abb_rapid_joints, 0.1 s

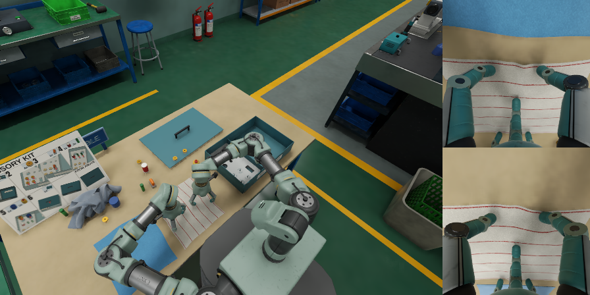R joints 82 27 -92 111 -133 106 81, 438 -80 18, 0 0 -100, -87 49 0, 80, tips 0 -47 146, 44 26 146, -40 23 146. L joints 72 27 -79 110 -146 121 70, 443 89 19, 0 0 -100, 86 50 0, 80, tips 0 47 146, 42 -24 147, -42 -24 146. Torso joints 300. Base. Camera 18 261 1062, 43 -47 -77, -69 -72 5
T_ROB_R: MoveAbsJ [81.6,26.6,-91.8,110.8,-132.8,105.7,80.7], vmax, fine, tool0;
T_ROB_R: g_MoveTo 80.1;
T_ROB_R: Set_thumb [0.0,-46.6,146.3];
T_ROB_R: Set_index [44.4,25.8,146.3];
T_ROB_R: Set_middle [-40.0,23.1,146.3];
T_ROB_L: MoveAbsJ [72.4,27.0,-79.3,110.3,-145.8,121.0,69.6], vmax, fine, tool0;
T_ROB_L: g_MoveTo 79.7;
T_ROB_L: Set_thumb [0.0,47.2,146.5];
T_ROB_L: Set_index [41.7,-24.0,146.6];
T_ROB_L: Set_middle [-41.8,-24.0,146.4];
Set_torso [300.1];
Set_base [0.0,0.0,0.0];

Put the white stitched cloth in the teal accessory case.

T_ROB_R: MoveAbsJ [82.2,26.6,-91.6,110.4,-132.2,106.0,80.1], vmax, fine, tool0;
T_ROB_R: Set_thumb [0.0,-47.6,146.3];
T_ROB_R: Set_index [41.9,24.5,146.4];
T_ROB_R: Set_middle [-41.5,23.8,146.2];
T_ROB_L: MoveAbsJ [72.9,27.5,-79.1,110.7,-145.3,121.4,69.4], vmax, fine, tool0;
T_ROB_L: g_MoveTo 80.3;
T_ROB_L: Set_thumb [0.0,48.4,146.4];
T_ROB_L: Set_index [42.3,-24.4,146.6];
T_ROB_L: Set_middle [-42.0,-23.9,146.4];
Set_base [0.0,0.1,0.0];
